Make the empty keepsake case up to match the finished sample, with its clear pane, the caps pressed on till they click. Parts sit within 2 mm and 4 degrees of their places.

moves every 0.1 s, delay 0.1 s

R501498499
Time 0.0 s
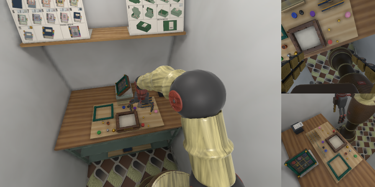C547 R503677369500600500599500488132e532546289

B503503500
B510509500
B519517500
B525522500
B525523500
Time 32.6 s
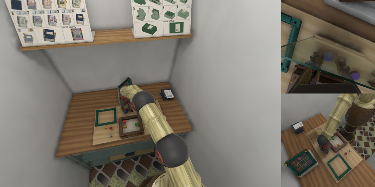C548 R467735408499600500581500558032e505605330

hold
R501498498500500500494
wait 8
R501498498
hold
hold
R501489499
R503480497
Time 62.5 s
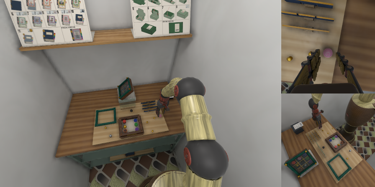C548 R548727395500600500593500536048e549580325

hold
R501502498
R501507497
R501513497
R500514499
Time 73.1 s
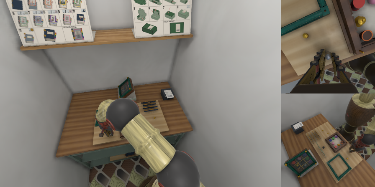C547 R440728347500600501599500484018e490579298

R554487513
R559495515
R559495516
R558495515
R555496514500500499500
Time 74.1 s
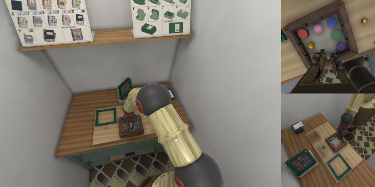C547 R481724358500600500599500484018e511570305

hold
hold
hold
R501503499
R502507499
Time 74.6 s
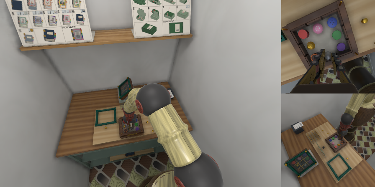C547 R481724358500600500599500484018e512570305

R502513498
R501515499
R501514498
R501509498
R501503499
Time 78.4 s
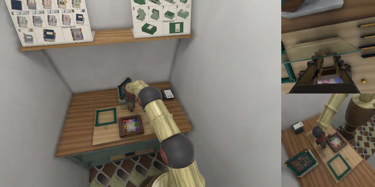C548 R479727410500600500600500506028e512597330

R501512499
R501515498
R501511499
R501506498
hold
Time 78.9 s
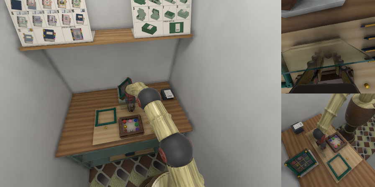C548 R479732410500600500600500506028e512601331

hold
R501497499500500500480
R501498499
hold
hold
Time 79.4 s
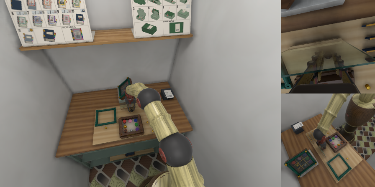C548 R479733410500600500600500506028e511602331

hold
hold
hold
hold
hold
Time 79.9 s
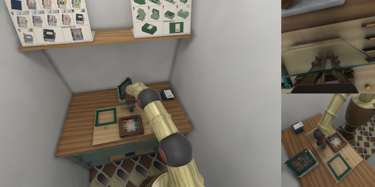C548 R479733410500600500600500506012e512602331

hold
hold
hold
hold
R501497498
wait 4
R501491499
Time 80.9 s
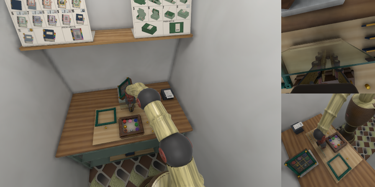C548 R479733410500600500600500506012e512601331

R501482497
R501474486
R502473471
R501478457
R501485448
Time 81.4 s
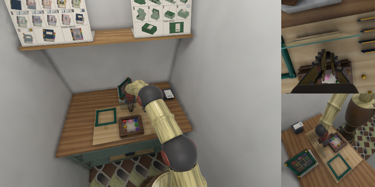C548 R479724402500600501600500506012e512592326

R501492443
R501492443
R502492444
R502493449
R502501464
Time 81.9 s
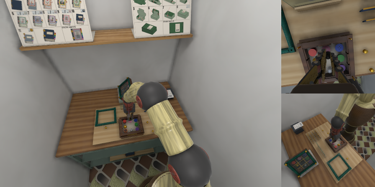C548 R479720376500600501600500506012e512575313

R501508480
R501509493
hold
hold
hold
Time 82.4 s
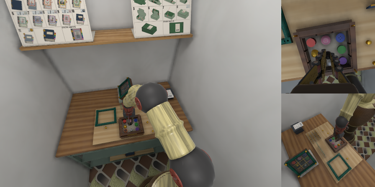C548 R480723369500600500600500506012e511573310

hold
hold
R500503499
R500507499500501500500
R501513499
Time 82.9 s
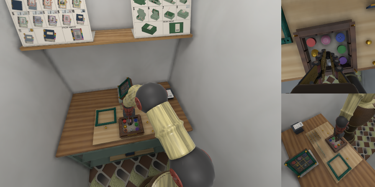C547 R479724369500600500600500506012e511573310

R501515499
R501514498
R501509498
R501503499
hold
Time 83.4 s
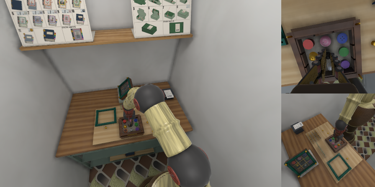C548 R479731369500600500600500505012e510578313

hold
hold
R501499499
R501500499500500500510
R501500499500500500507
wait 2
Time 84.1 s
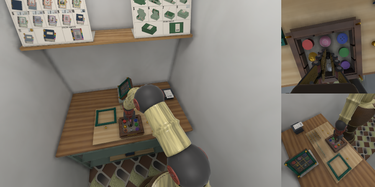C547 R479731369500600500600500505012e510579313

hold
hold
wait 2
R500492499
R499485499
R493484503
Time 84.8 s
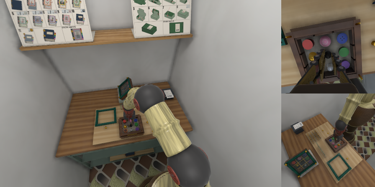C548 R479730369500600500600500505019e510578313

R486489507
R479495511
R477497513
R482502509
R489504505
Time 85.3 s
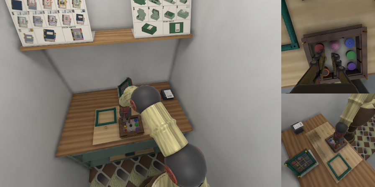C548 R471727374500600499600500505019e507579313

R496504501501499501500
R499502500
R501501499
hold
hold
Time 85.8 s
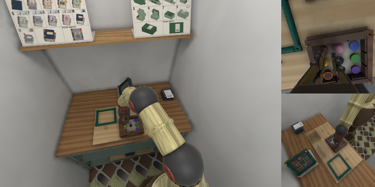C547 R469729375500600500600500506019e505582314

R501500498
R501500497
hold
hold
R501499497
R501495498
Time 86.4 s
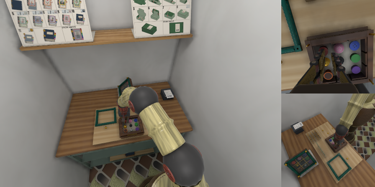C547 R469729375499600501600500506019e505582314

R501491498
R501483500
R500478502
R495480510
R491488518
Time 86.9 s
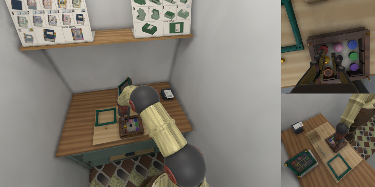C548 R469724375500600500600500506019e506578312

R490495520
R492497517
R496498508
hold
hold
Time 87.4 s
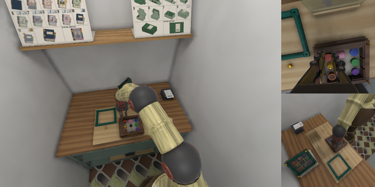C548 R465721383500600500600500506019e505582315

hold
hold
hold
R501499499
R501499499
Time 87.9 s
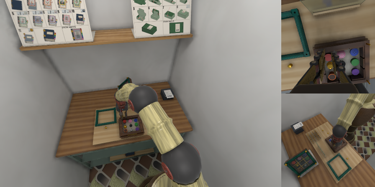C548 R464721383500600500600500506019e505582315

hold
hold
hold
R502490500500500500497
R505484501500502500500
R514482507500509500500
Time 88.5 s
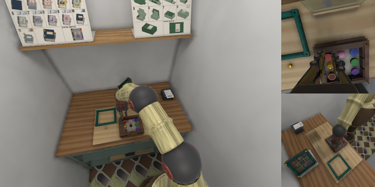C548 R465720383500600500600500506019e505582315

R525489512500517500500
R537495521500525500500
R545500525500530500500
R549502527500532500500
R550502527500533500500
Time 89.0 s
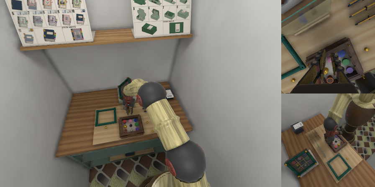C548 R480717392500600500595500469016e512580318

R550501527500533499500
R550502527500533499500
R550502527501533499500
R550502528501533499500
R550502527501533499500
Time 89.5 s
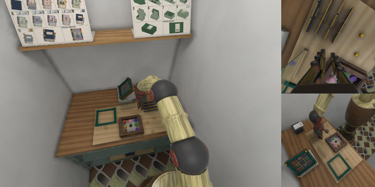C548 R505719406500600500563500422016e525584326

R547502527501532500500
R540506521500528500500
R531509516500522500500
R519513509501512499500
R509513504501505499500
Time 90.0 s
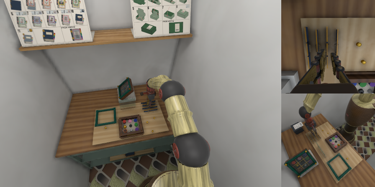C548 R524723417499600499520499402016e535591333

R503509499
hold
hold
hold
hold
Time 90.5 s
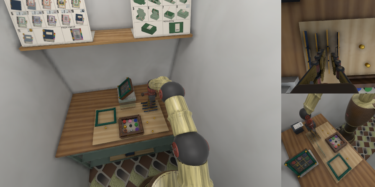C548 R525726418500600500518500402016e537594334

R501504499
R501510499501499500500
R501513498
R500510499
hold
